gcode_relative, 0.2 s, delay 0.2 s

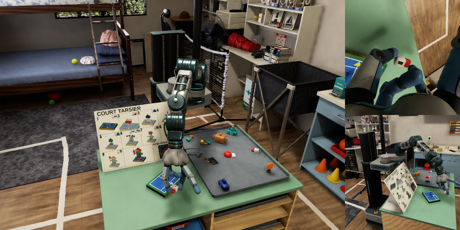R 741 -250 91, 38 -13 -91, 34 -90 27, 37, tips 0 -25 164, 124 0 137, 0 31 162, 24 0 98. Base. Camera 1481 -499 839, -84 27 -47, 31 95 0

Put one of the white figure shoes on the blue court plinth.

G91 G1 X-18.8 Y-2.7 Z3.7 A-5.2 B2.8 C12.8 S22.6
